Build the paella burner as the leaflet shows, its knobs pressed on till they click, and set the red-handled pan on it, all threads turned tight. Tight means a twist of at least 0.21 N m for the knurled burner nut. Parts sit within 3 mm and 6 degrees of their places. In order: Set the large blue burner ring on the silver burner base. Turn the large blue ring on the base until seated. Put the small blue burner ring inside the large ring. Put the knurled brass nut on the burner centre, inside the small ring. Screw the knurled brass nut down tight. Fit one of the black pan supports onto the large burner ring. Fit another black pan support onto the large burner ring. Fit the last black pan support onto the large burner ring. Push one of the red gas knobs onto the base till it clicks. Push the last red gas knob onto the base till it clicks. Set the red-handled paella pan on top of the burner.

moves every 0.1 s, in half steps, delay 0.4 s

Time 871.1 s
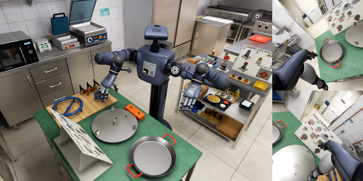C535 R463664471500600500443500418096t515488623i521606624m504606625r487607622l472604602e434641555 L577659445500600500557500582096t515512623i521394624m504394625r487393622l472396602e648656498

E436499
E410499
E401498
E414499
E444499
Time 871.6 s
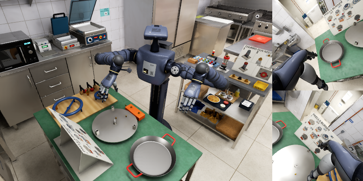C535 R463664471500600500443500418096t515488623i521606624m504606625r487607622l472604602e434641555 L577659446500600500557500582096t515512623i521394624m504394625r487393622l472396602e648656498

hold
hold
hold
hold
hold
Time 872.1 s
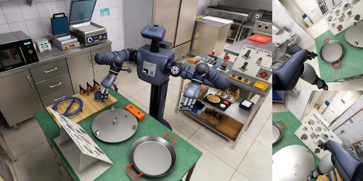C535 R463664471500600500443500418096t515488623i521606624m504606625r487607622l472604602e434641555 L577659446500600500557500582096t515512623i521394624m504394625r487393622l472396602e648656498

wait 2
B500500504
B499500511
B499500520
B498500528
R504500499 L503500501 B498500536
L503500501 B497500543
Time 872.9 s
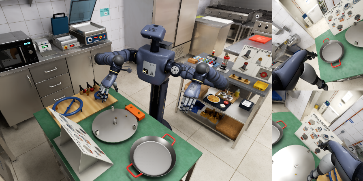C535 R464664470500600500443500418096t515488623i521606624m504606625r487607622l472604602e434641554 L578659446500600500557500582096t515512623i521394624m504394625r487393622l472396602e648656498

L503500501 B497500550
B496500556
R503498501 B496500562
B496500567
B495500572
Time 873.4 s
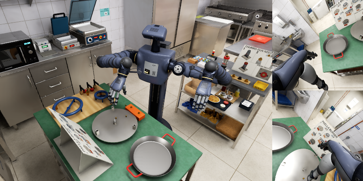C535 R484664460500600500456500410096t515488623i521606624m504606625r487607622l472604602e442641539 L600659453500600500544500590096t515512623i521394624m504394625r487393622l472396602e663656516

L501500502 B495500575
L501498504 B495500578
B495500581
R500500500 B494500583
B494500583
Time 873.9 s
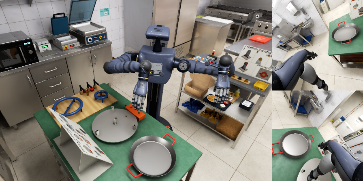C535 R522664451500600500481500402096t515488623i521606624m504606625r487607622l472604602e462641516 L636659474500600500519500598096t515512623i521394624m504394625r487393622l472396602e680657551

L500500502 B494500583
B495500582
B495500581
B495500578
B495500575
